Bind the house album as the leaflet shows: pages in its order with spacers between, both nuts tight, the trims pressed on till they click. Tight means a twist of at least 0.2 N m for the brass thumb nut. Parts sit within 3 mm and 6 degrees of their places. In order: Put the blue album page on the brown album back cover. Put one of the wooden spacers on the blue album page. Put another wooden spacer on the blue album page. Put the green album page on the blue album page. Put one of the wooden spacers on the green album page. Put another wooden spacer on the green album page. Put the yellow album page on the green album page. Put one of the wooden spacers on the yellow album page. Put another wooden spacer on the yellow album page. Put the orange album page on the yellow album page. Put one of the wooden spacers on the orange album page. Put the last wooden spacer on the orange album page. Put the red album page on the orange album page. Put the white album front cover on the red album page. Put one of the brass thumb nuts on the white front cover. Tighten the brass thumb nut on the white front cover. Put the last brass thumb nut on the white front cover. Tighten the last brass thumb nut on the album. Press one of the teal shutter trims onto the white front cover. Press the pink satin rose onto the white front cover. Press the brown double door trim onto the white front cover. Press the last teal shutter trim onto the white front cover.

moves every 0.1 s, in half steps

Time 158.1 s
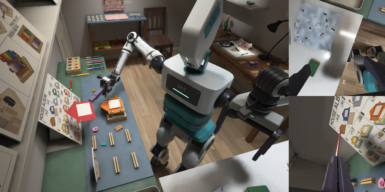C541 R426679444457500410486599507001e487628549 L581630338500600500432500573128e650583361

R558514569491510484500
R568514571494506492500
R575514572495504493500
R577514572496502495500
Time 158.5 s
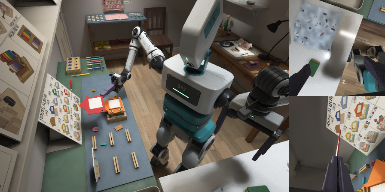C541 R440682460450500413495600503001e496619552 L581630338500600500432500573128e650583361

R577514572498500496500
R575516572498500496500
R570522566496502495500
R560532555
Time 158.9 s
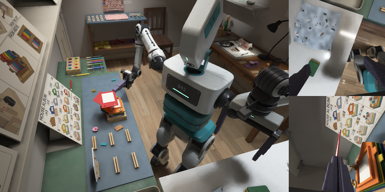C541 R456686476448500415499600501001e499613552 L581630338500600500432500573128e650583361

R541544535499498498500
R522550517499498498500
R509538505e462538492
R502520499e469524489
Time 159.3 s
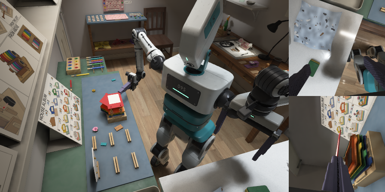C541 R462695481448500415500600500001e493621551 L581630338500600500432500573128e650583361

hold
hold
R500500500
hold
R500502500
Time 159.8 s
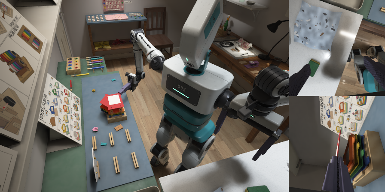C541 R462696481448500415500600500001e491622550 L581630338500600500432500573128e650583361

R500504500
R500506500498500501500e482510493
R500512500e476518491
R498518501e476520491
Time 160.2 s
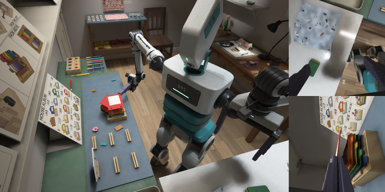C541 R462698481448500415500600500001e488624549 L581630338500600500432500573128e650583361

R498518501503500501500e482514493
R500514500506500504500e486508493
R500512500508500503500e494502496
R500508500507500501500e497494497
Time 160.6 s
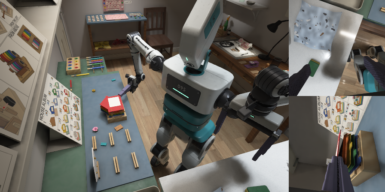C541 R462701481448502415498600504001e485626548 L581630338500600500432500573128e650583361

R500502500
R502500499503500501500
hold
R500500500
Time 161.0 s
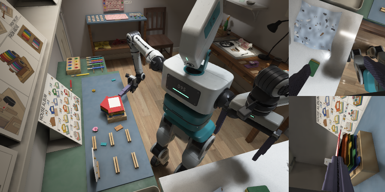C541 R462701481448504415497600506001e485625548 L581630338500600500432500573128e650583361

R500500500500498500511
hold
hold
hold
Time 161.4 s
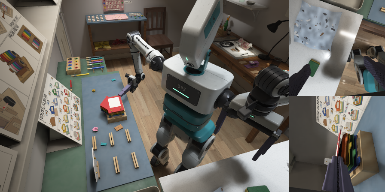C541 R462701481448504414497600506004e485625548 L581630338500600500432500573128e650583361

hold
hold
hold
R500500504
R500500511e491502493
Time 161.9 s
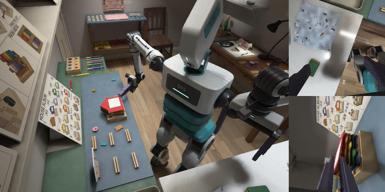C541 R462701481449504414497600506012e485625548 L581630338500600500432500573128e650583361

R500500520
R501500523
R500500520
R501500513
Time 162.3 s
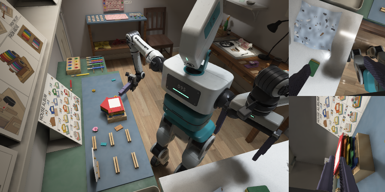C541 R462701486449504414497600506012e484625547 L581630338500600500432500573128e650583361

R501500506
hold
hold
R500484500500500500518
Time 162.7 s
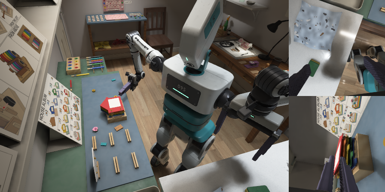C541 R462701487449504414497600506012e484625547 L581630338500600500432500573128e650583361

R497468497
R488452488
R476446474
R453458453501498502500
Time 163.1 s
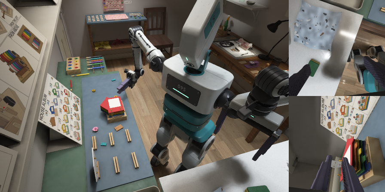C541 R459692484449504414497600506030e489614547 L581630338500600500432500573128e650583361

R437474435502496504500
R430484428502496504500
R426486425502498504500
R426486425502498506500
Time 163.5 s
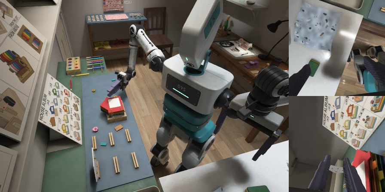C541 R444687468451503413494600507030e490614547 L581630338500600500432500573128e650583361

R426488425502498506500
R426488425502498504500
R430488423502496506500
R440488421507492510500
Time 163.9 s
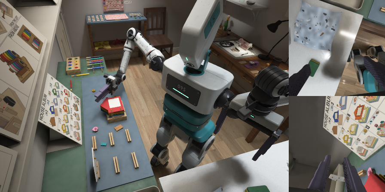C541 R429684451454503411490599508030e485621547 L581630338500600500432500573128e650583361

R451490421509488516500
R465492424511484521500
R475494426515480524500
R483494429516478526500
